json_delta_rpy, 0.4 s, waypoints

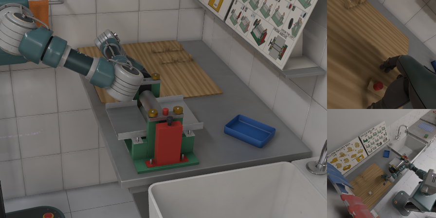R 488 62 884, 0 0 -100, 100 -4 0, 86, tips 15 -3 125, 24 97 126, 6 97 125, -10 40 66, -22 39 59. Base. Camera -12 -1479 1739, 33 79 -51, 93 -35 6

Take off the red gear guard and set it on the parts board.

{"arm": {"position": {"x": 45.4, "y": -89.7, "z": 122.3}, "thumb": {"thumb_x": 0.1, "thumb_y": -0.6, "thumb_z": 0.0}, "index": {"index_x": 0.0, "index_y": -0.2, "index_z": 0.2}, "middle": {"middle_x": -0.1, "middle_y": 0.0, "middle_z": -0.1}, "ring": {"ring_x": -0.1, "ring_y": 0.7, "ring_z": -0.4}, "little": {"little_x": 0.2, "little_y": 0.1, "little_z": 0.0}}, "base": {"forward": -0.1, "left": 0.0, "turn_left": 0.0}}
